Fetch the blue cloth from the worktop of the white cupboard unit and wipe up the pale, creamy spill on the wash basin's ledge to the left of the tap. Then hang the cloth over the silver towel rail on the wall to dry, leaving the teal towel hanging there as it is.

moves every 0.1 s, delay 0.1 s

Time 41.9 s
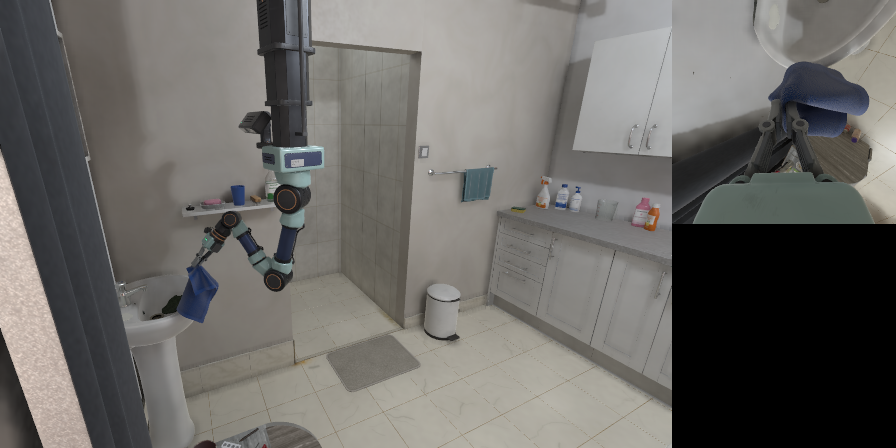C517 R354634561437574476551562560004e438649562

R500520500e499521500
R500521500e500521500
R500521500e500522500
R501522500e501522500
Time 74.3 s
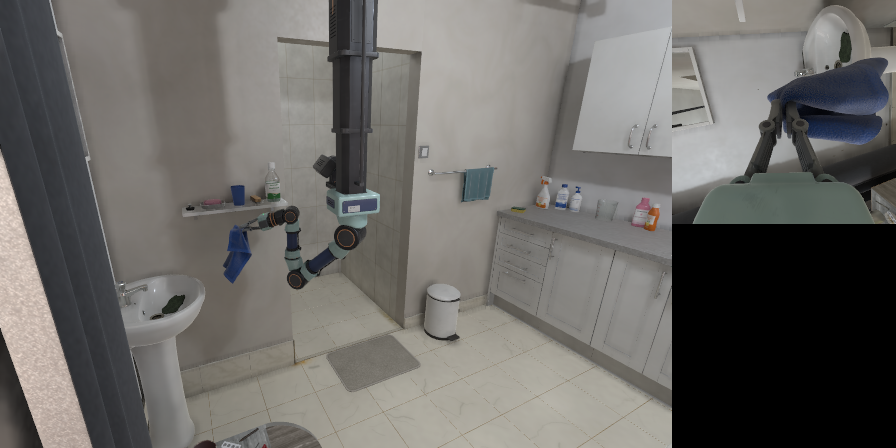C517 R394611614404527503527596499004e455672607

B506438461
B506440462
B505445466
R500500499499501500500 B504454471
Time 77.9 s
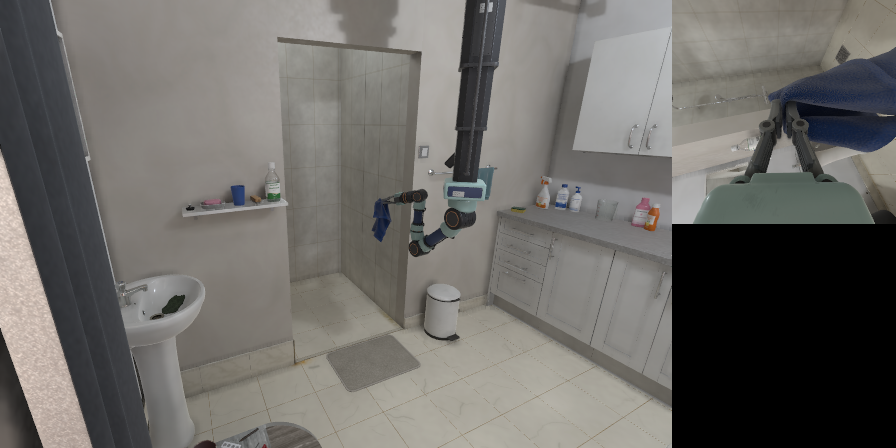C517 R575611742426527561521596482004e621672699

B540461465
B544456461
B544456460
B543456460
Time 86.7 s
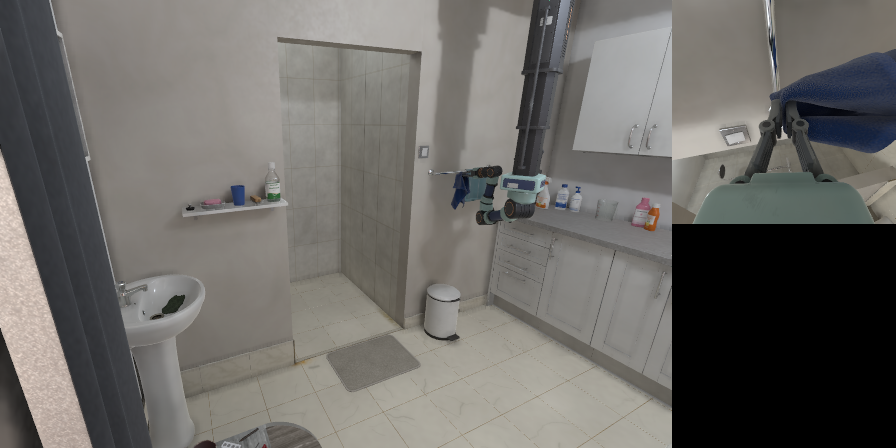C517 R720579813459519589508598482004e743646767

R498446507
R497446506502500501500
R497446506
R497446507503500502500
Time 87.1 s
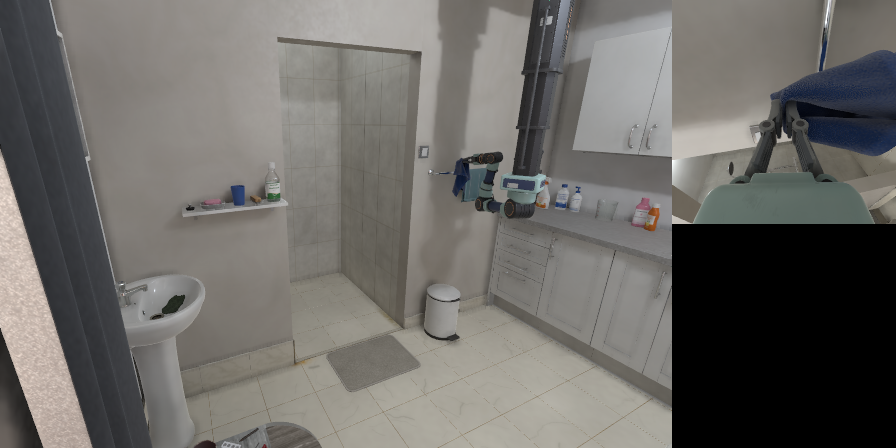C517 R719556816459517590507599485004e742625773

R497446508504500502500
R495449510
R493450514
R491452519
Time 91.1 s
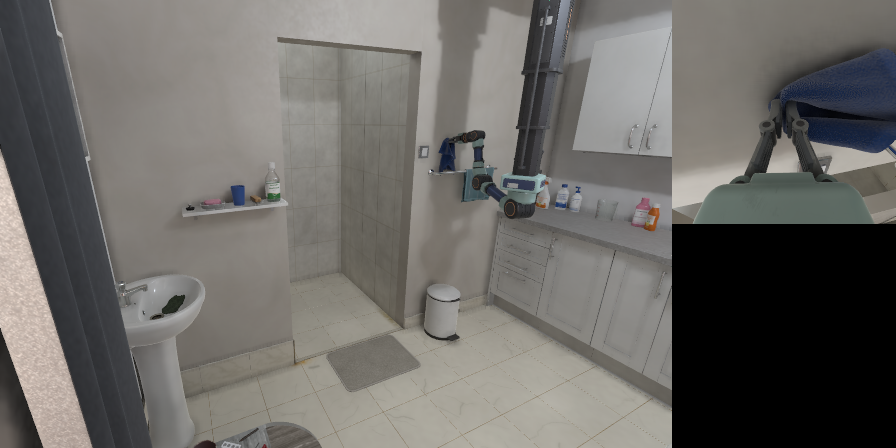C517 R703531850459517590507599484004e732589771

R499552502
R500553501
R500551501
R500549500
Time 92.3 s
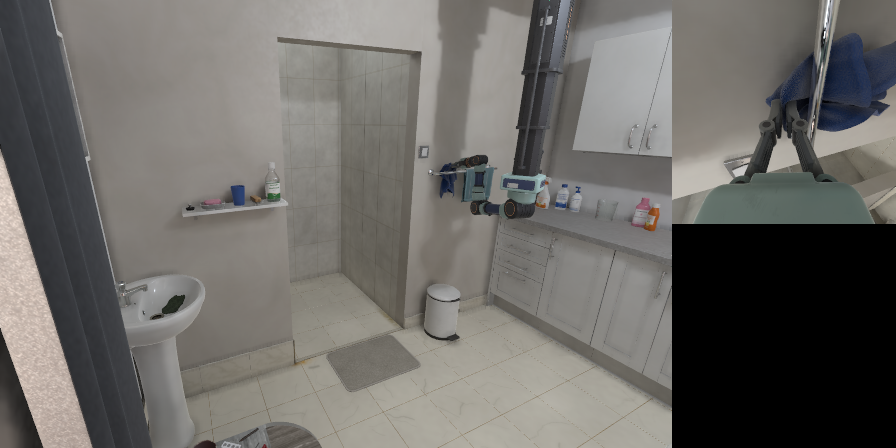C517 R709571838460527588511596476004e734630771

R510514479
R509517481
R508518483500499501500
R505519488
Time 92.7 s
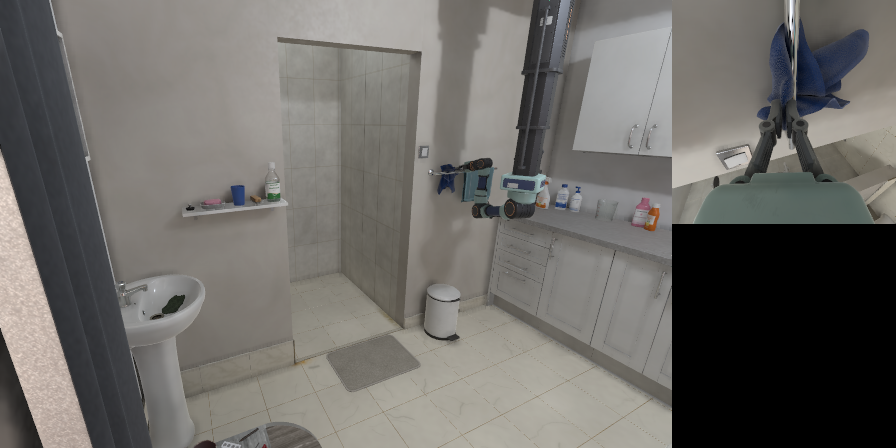C517 R713577829460528588512596475004e737636770

R504519493
R502518497
R501516499
R500510500
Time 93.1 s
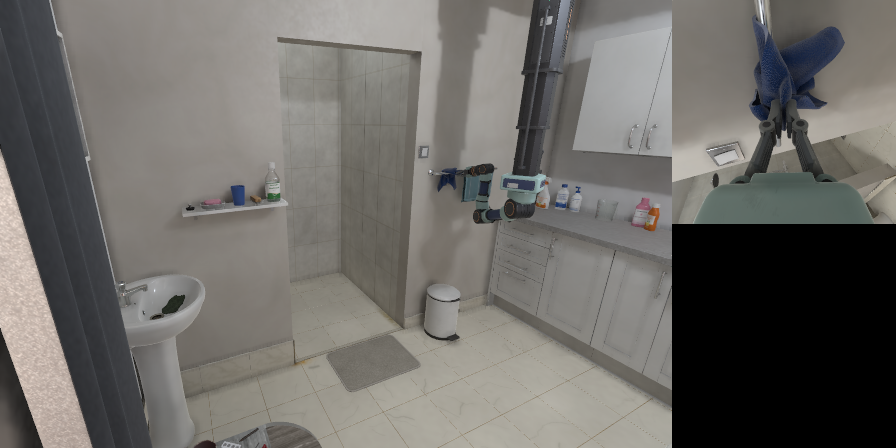C517 R714585826459527587511596475004e739644767

hold
hold
hold
R500501499
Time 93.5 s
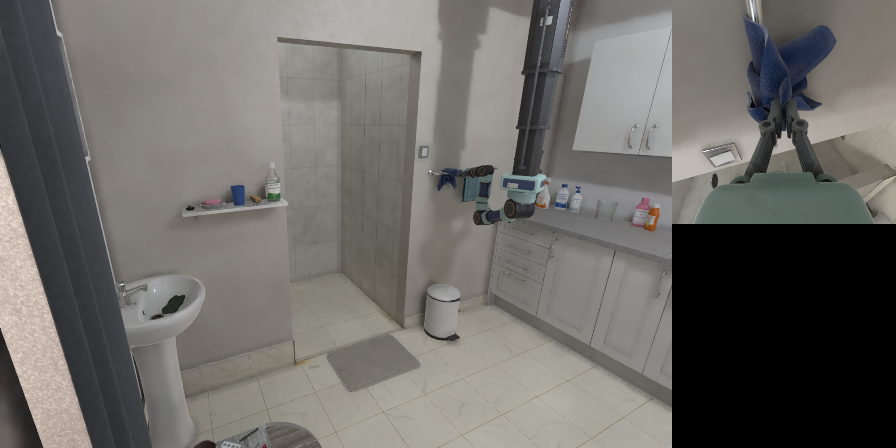C517 R714586826459527587511596475004e739647766

hold
hold
hold
hold
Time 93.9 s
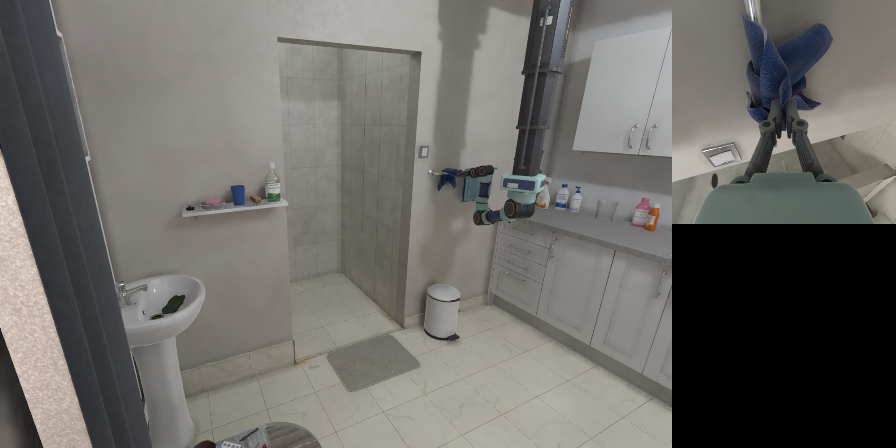C517 R714587826459527587511596475004e739647766

hold
hold
hold
hold
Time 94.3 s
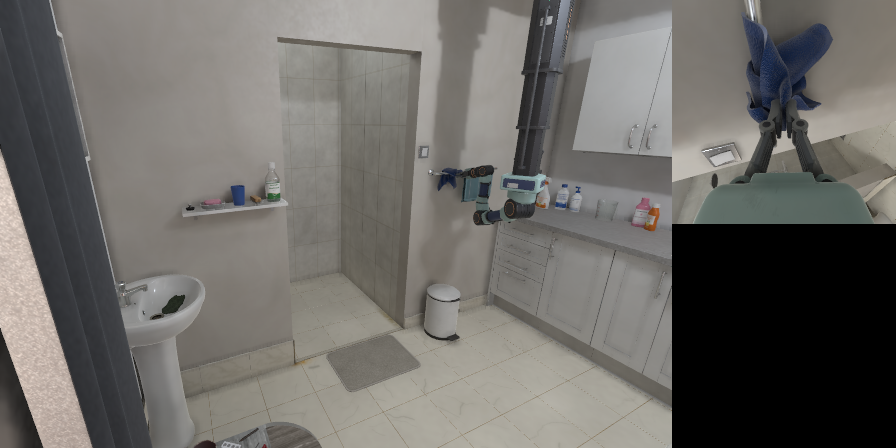C517 R714587826459527587511596475004e739647766

R499504503
R497508506
R496511507
R497511507
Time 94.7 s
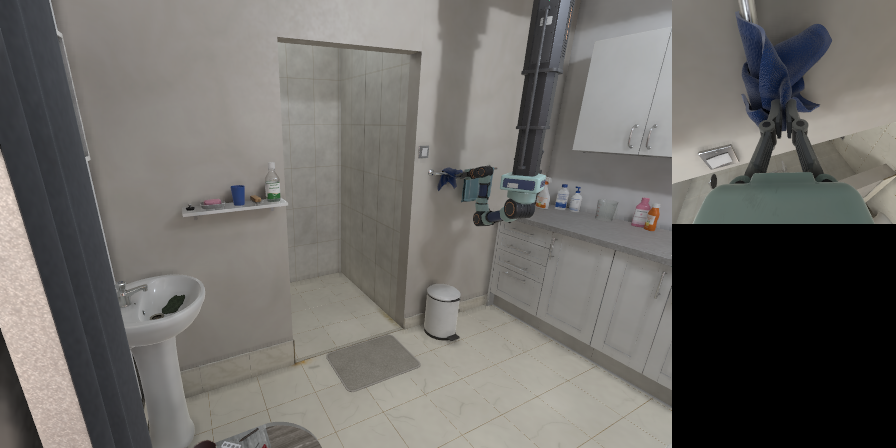C517 R713589828459527587511596475004e739648766

R497511507
R497509506
R498505503
R500502501
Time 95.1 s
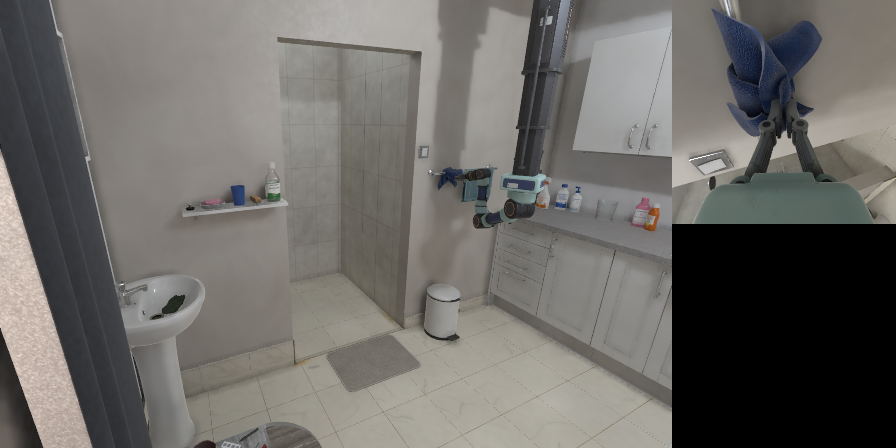C517 R712593830459527587511596475004e738651764

hold
hold
hold
hold
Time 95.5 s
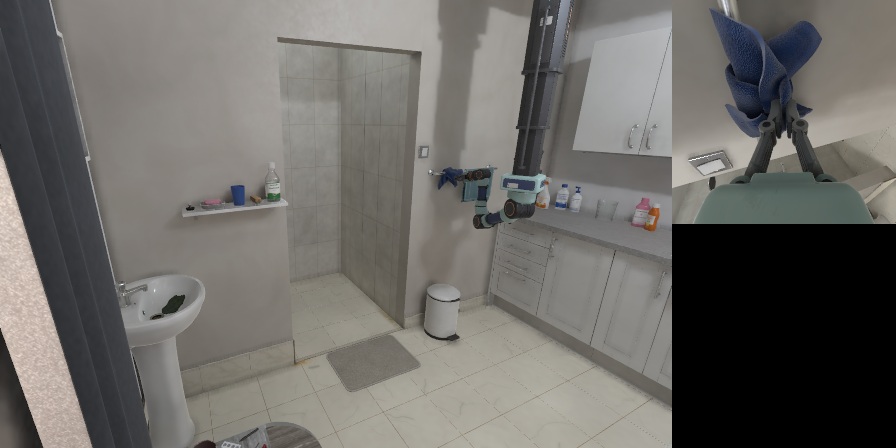C517 R712593830459527587511596475004e738652764

hold
hold
R499506502
R498510503
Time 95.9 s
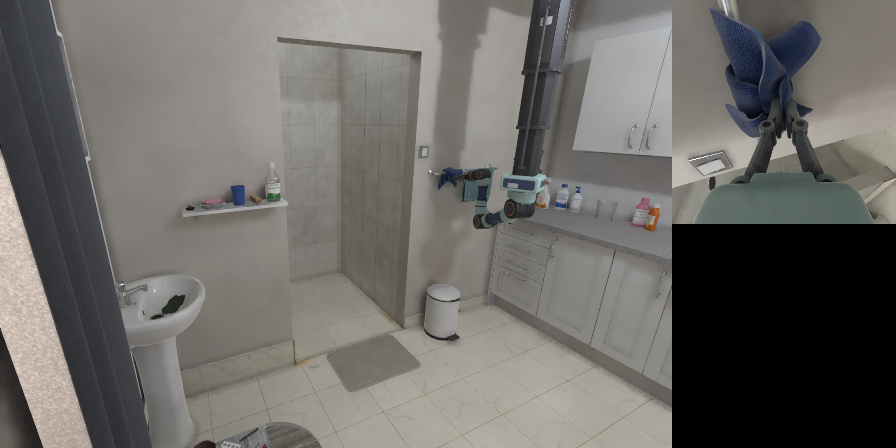C517 R712593831459527587511596475004e738652764

R499508502
hold
hold
hold
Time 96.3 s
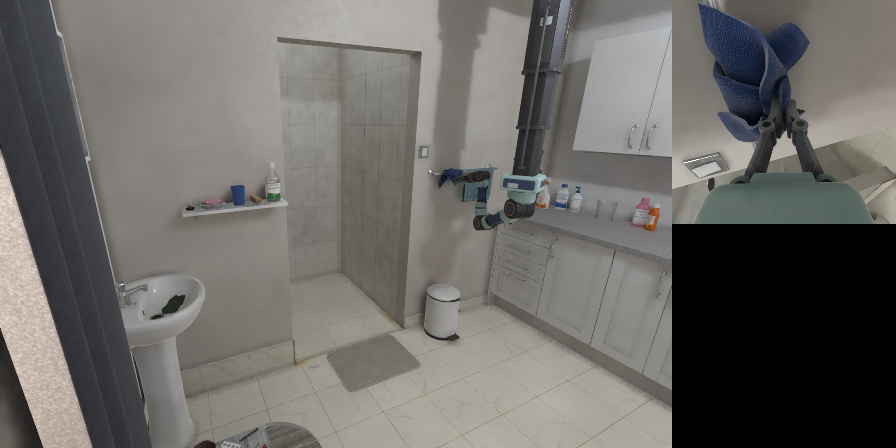C517 R712596831459527587511596475004e738654762

hold
hold
hold
hold
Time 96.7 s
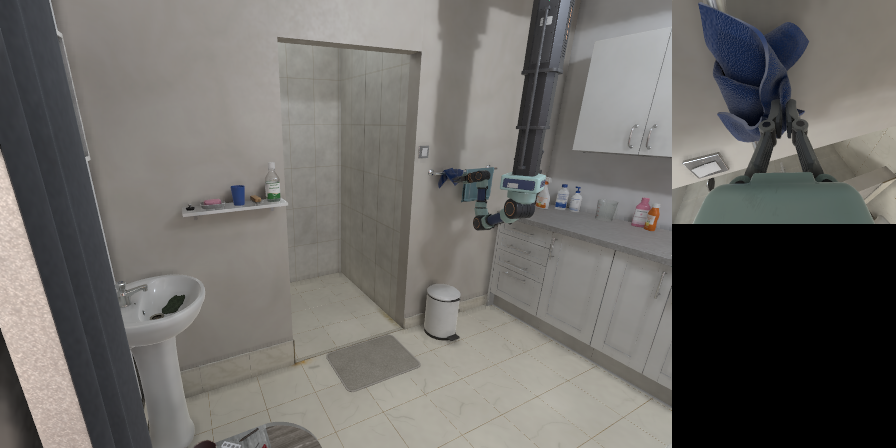C517 R712596831459527587511596475004e738654762

hold
hold
hold
hold
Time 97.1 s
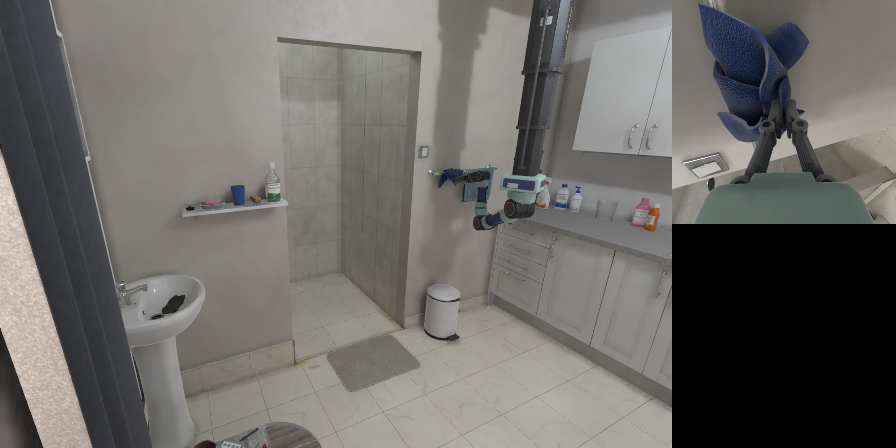C517 R712596831459527587511596475004e738654762

R500500500500500499534
hold
hold
hold
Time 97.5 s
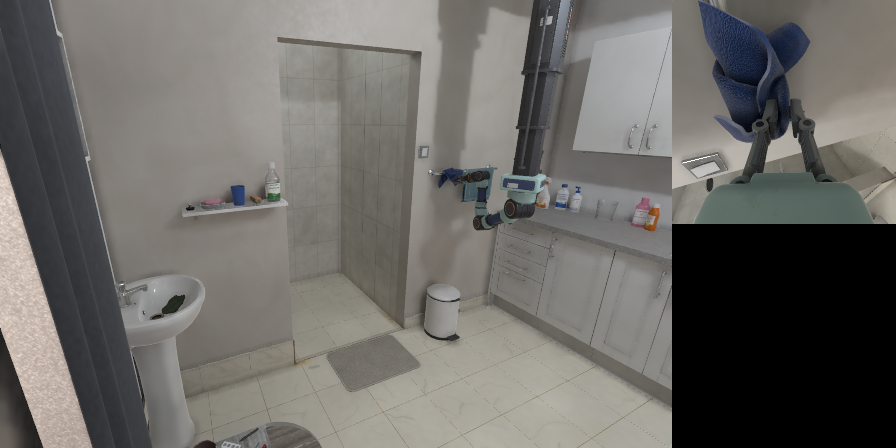C517 R712596831460527587512596475023e738654762

hold
hold
R501501498500500501505
R504502492
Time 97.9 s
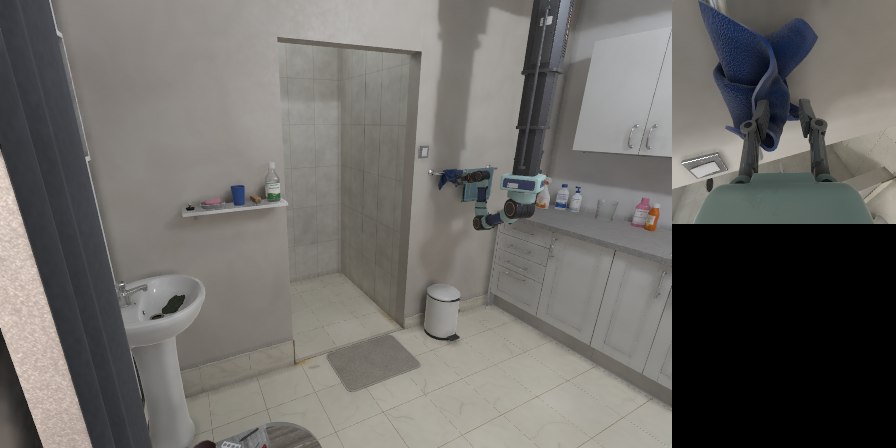C517 R712596831460527587512596475039e738654762

R507503485500500500512
R509504480
R511505477500500500518
R513505475
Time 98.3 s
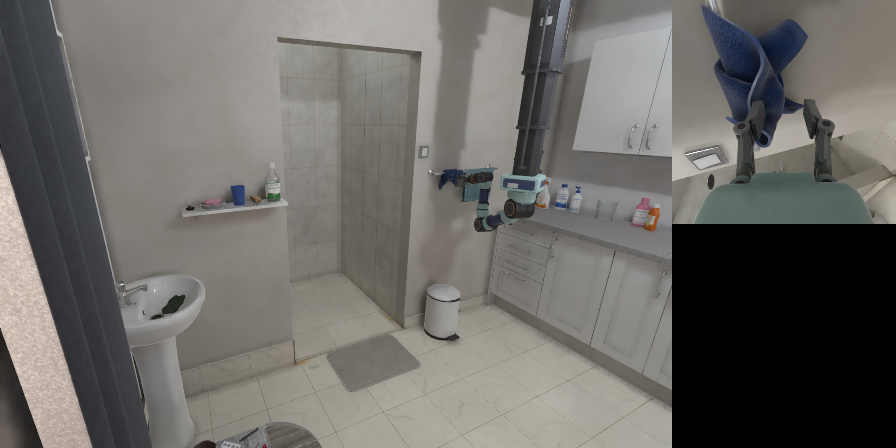C517 R715597824460527587511596476052e739656761

R514504471501500500532
R515504468
R514504470501500501520
R512503476501500501500
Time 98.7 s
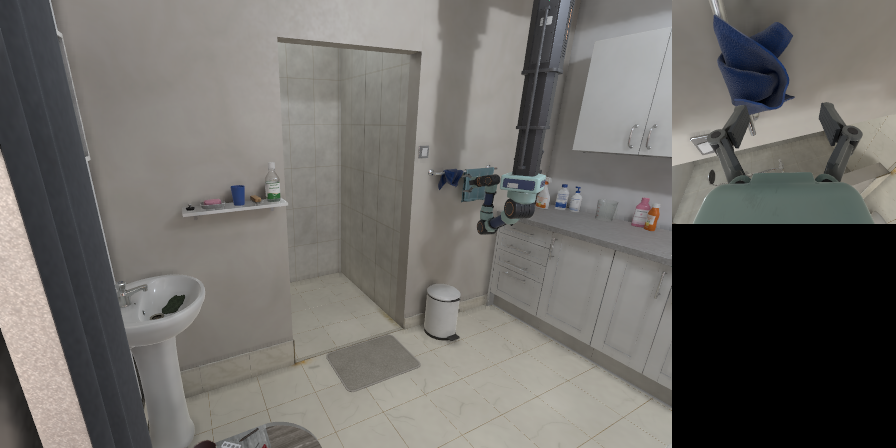C517 R721599812460525588511597477091e744660759

R507502485
R503501494500500500500
hold
hold
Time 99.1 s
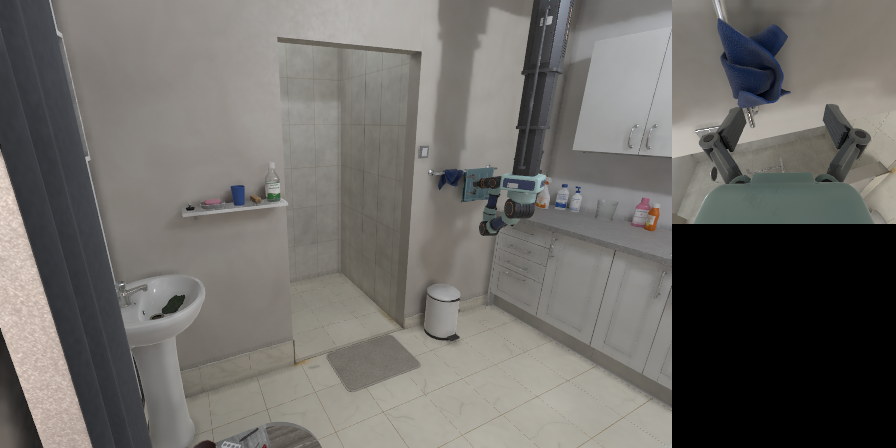C517 R723600806460524588510597478096e747662758

hold
hold
hold
hold
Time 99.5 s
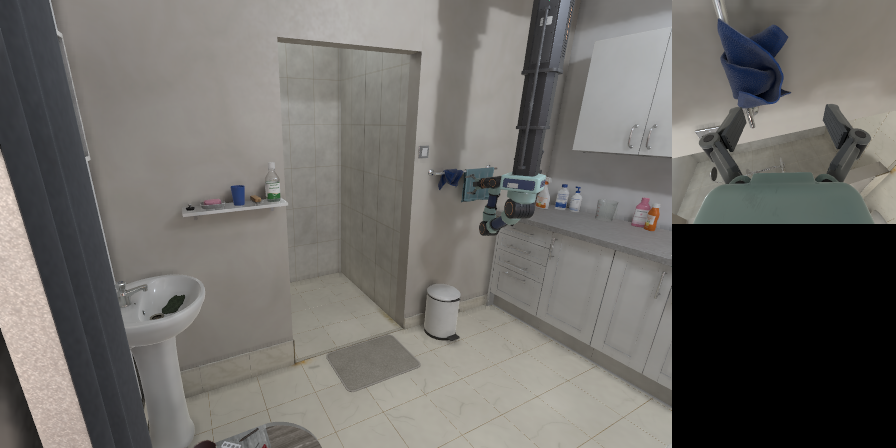C517 R723600807460524588510597478096e747662758

hold
hold
hold
hold
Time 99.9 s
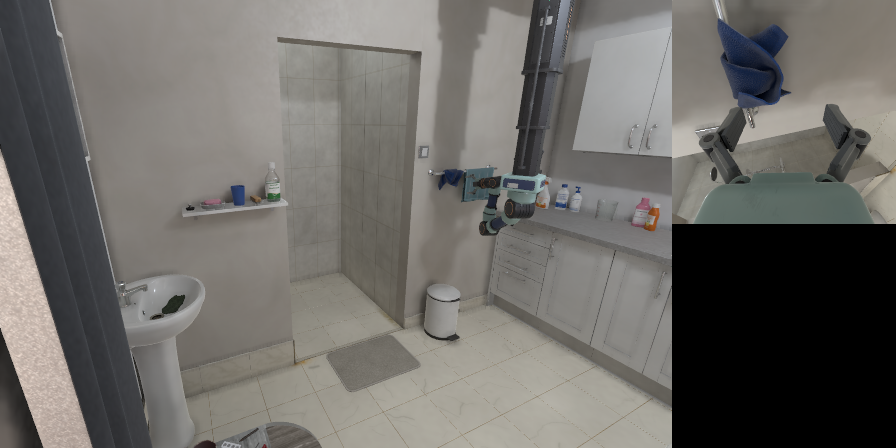C517 R723600807460524588510597478096e747662758

hold
hold
hold
hold
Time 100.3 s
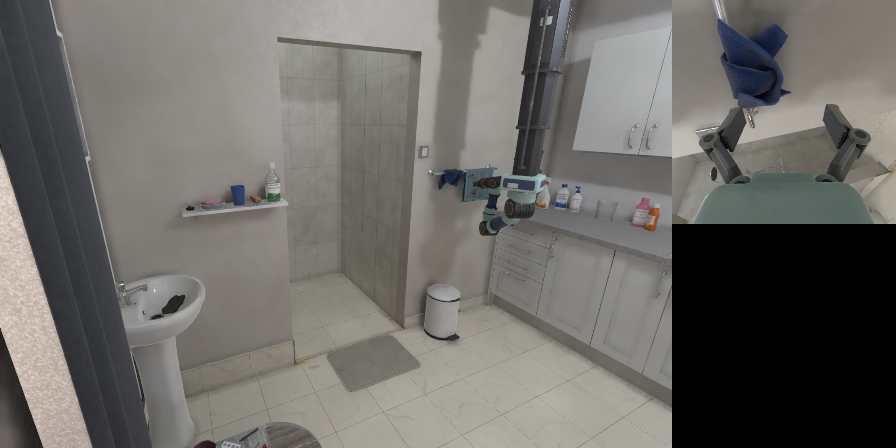C517 R723600807460524588510597478096e747662758

hold
hold
hold
hold
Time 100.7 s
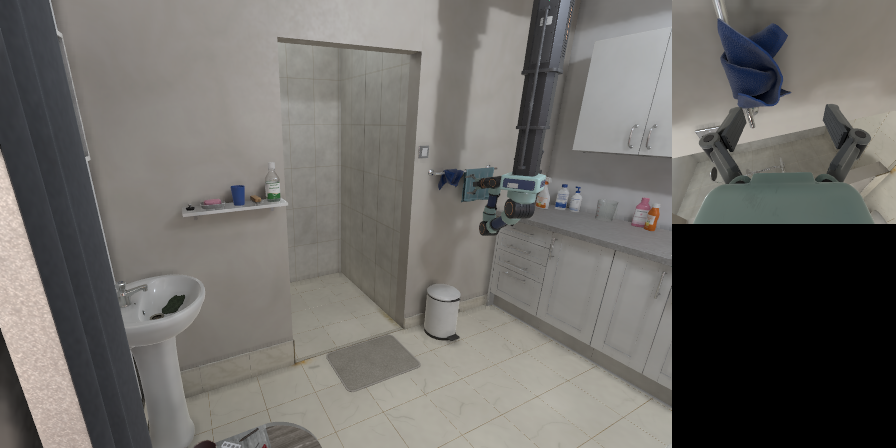C517 R723600807460524588510597478096e747662758

hold
hold
hold
hold
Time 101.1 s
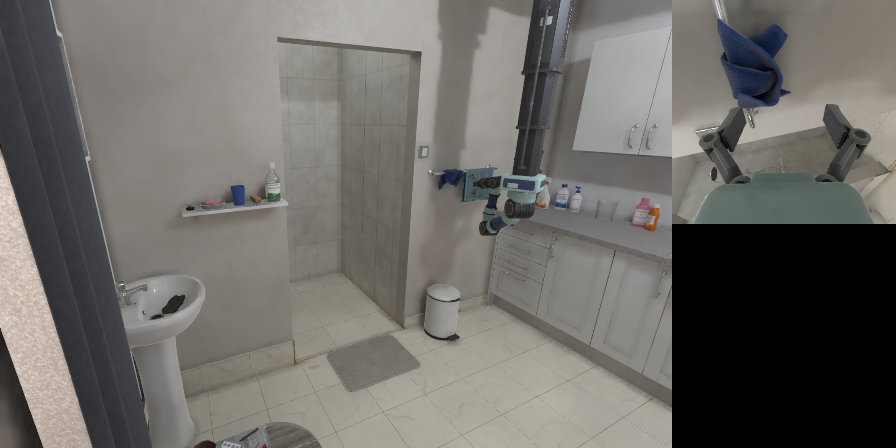C517 R723600807460524588510597478096e747662758

hold
hold
hold
hold
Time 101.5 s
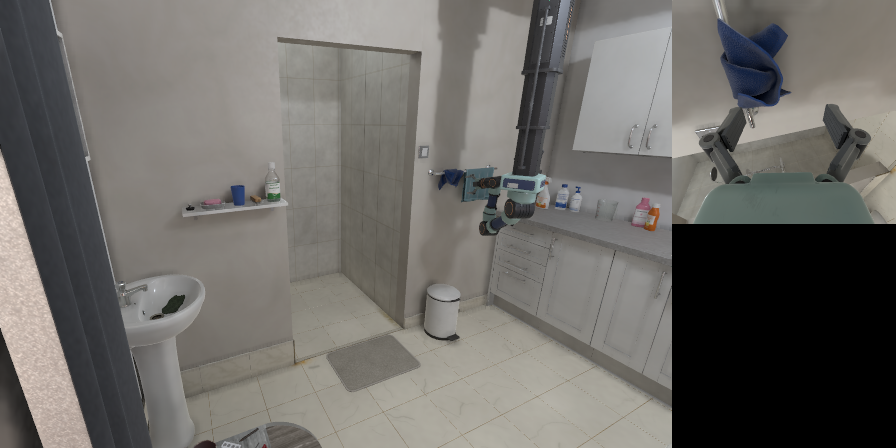C517 R723600807460524588510597478096e747662758

hold
hold
hold
hold
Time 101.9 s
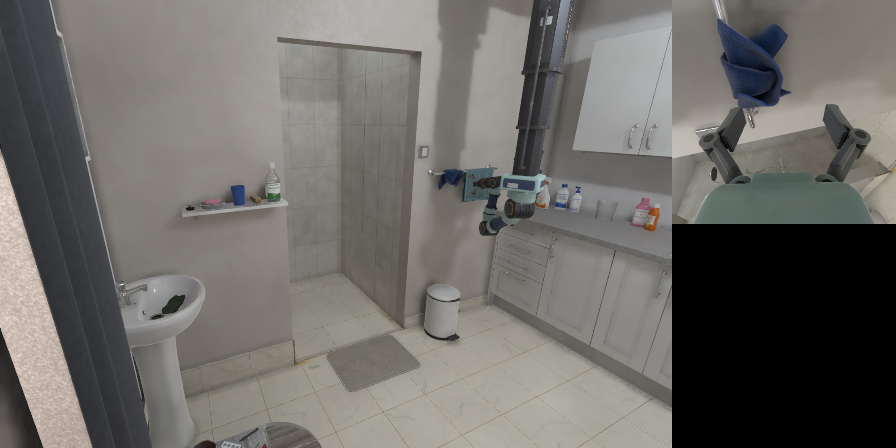C517 R723600807460524588510597478096e747662758

done
